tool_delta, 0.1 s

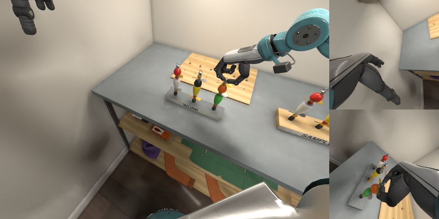R 208 311 384, -4 100 3, -76 -6 65, 3, tips 18 33 107, 18 56 109, 6 45 63. L -224 82 291, -14 99 -1, 27 2 -96, 96, tips 15 12 123, 21 -106 124, 4 -106 125. Base. Head -19 50. Camera 1328, 0 77 64, 100 0 0

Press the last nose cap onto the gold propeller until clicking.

R499500501500500500503t500498500i500502500m500500500 L500500500 B500500500 E501500
